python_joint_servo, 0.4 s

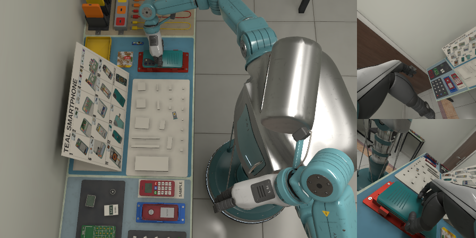R joints 7 67 -13 72 109 -80 -93, 326 -487 862, -12 3 -99, 27 96 0, 26, tips 16 18 107, 17 74 107, 6 44 74. L joints 166 42 -82 97 121 -115 64, 256 198 1483, 0 0 -100, -100 0 0, 96, tips 15 12 123, 21 -106 124, 4 -106 125. Torso joints 364. Base. Camera 387 268 2296, -4 -32 -95, -97 24 -4
right.servo_j([0.118, 1.170, -0.223, 1.257, 1.896, -1.405, -1.619])
right.gripper.move(0.026)
right.move_thumb(0.016, 0.018, 0.107)
right.move_index(0.017, 0.074, 0.107)
right.move_middle(0.006, 0.044, 0.074)
left.servo_j([2.890, 0.739, -1.438, 1.694, 2.115, -2.011, 1.112])
left.gripper.move(0.096)
left.move_thumb(0.015, 0.012, 0.123)
left.move_index(0.021, -0.106, 0.124)
left.move_middle(0.004, -0.106, 0.125)
torso.move(0.364)
base.move(0.000, 0.000, 0.000)

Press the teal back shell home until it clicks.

right.servo_j([0.121, 1.159, -0.228, 1.248, 1.887, -1.401, -1.626])
right.move_index(0.016, 0.075, 0.108)
right.move_middle(0.006, 0.044, 0.075)
